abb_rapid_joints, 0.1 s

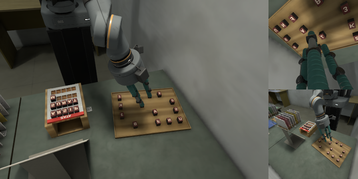R joints 0 -14 49 89 23 47 -22, 629 221 102, 2 39 -92, -4 -92 -39, 38. Torso joints 764. Camera 1000 28 562, -65 27 -71, 34 94 5
MoveAbsJ [-0.3,-14.2,48.7,89.3,22.7,47.2,-22.2], vmax, fine, tool0;
g_MoveTo 38.5;
Set_torso [763.7];

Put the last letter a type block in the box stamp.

MoveAbsJ [-4.4,-13.5,54.4,82.3,22.3,46.0,-17.0], vmax, fine, tool0;
